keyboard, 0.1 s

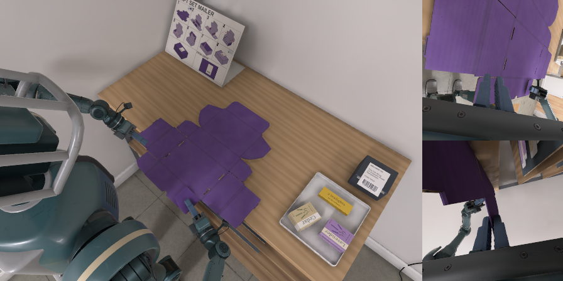R -104 969 349, -55 -1 84, -1 100 1, 7. L -293 912 593, 64 74 -21, 56 -64 -53, 9. Base. Camera 1811, -1 84 55, 100 2 0

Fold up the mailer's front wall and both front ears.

R> x7 L> a8 f3 w3 k2 l2
